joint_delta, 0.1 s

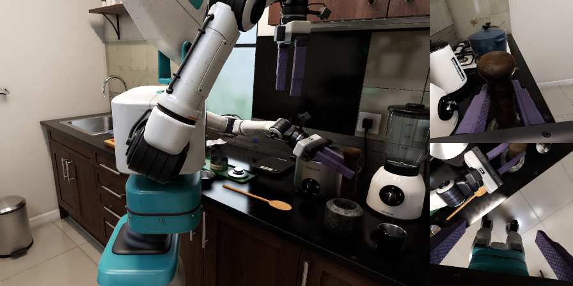R joints 154 -5 -119 59 -21 103 -126, 372 30 432, 0 0 -100, 0 -100 0, 128. L joints 61 43 -66 113 -140 36 33, 582 7 196, 67 -67 -32, -71 -70 -1, 40. Torso joints 391. Base. Camera 125 -754 511, 6 96 -29, 100 -6 2

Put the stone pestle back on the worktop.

R500498500495500503500500 L470502496493476480499489 T498 B500500500
